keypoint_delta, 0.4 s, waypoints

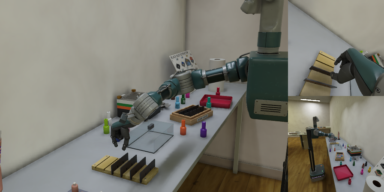R -104 495 1052, -6 100 5, -80 -8 60, 13, tips 15 27 124, 15 67 126, 7 43 74, -10 41 66, -22 40 59. Base. Camera 1488, 0 27 96, 100 2 0

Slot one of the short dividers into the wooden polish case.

R497523495495500503502501497t500500500i500500500m500500500r500500500l500500499 B500500500
